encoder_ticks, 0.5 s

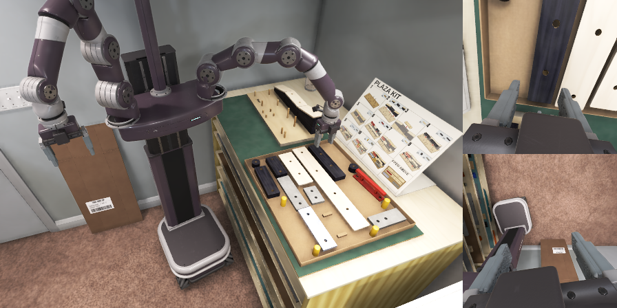R joints 44 -1 5 130 0 46 -44, 249 -369 351, 0 0 -100, 0 -100 0, 94. L joints 53 62 13 64 0 41 -62, 368 591 98, -1 0 -100, -18 -98 0, 61. Torso joints 944. Base. Camera 1053 -237 919, -66 34 -66, 48 88 -2
2549,2034,2108,3525,2048,2573,1547,94,2645,2754,2193,2780,2044,2514,1338,61,944,0,0,2048

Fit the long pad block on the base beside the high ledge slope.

2550,2033,2108,3526,2048,2573,1546,94,2582,2861,2159,2672,2048,2543,1397,61,944,0,0,2048
